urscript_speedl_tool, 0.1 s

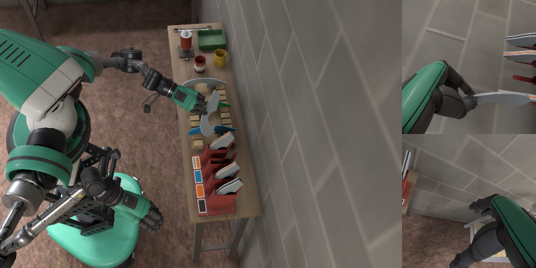R -134 1136 415, 0 100 0, 97 0 -26, 96, tips 15 -12 123, 21 106 124, 4 106 125, -13 107 122, -28 104 102. L 55 1224 841, 70 71 12, -55 42 72, 0, tips 15 -38 124, 16 -52 126, 7 -45 63, -10 -43 56, -22 -41 51. Base. Camera 2384, 3 85 52, 100 -4 0

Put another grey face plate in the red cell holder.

speedl(in_tool([0.000, 0.000, 0.000, 0.00, 0.00, 0.00]), a=5) # right
rq_move(0) # right
set_thumb([0.000, 0.000, 0.000]) # right
set_index([0.000, 0.000, 0.000]) # right
set_middle([0.000, 0.000, 0.000]) # right
set_ring([0.000, 0.000, 0.000]) # right
set_little([0.000, 0.000, 0.000]) # right
speedl(in_tool([0.092, -0.131, 0.085, 0.11, 0.05, 1.01]), a=5) # left
rq_move(255) # left
set_thumb([0.000, 0.000, 0.000]) # left
set_index([0.000, 0.000, 0.000]) # left
set_middle([0.000, 0.000, 0.000]) # left
set_ring([0.000, 0.000, 0.000]) # left
set_little([0.000, 0.000, 0.000]) # left
set_base([0.000, 0.000, 0.00])
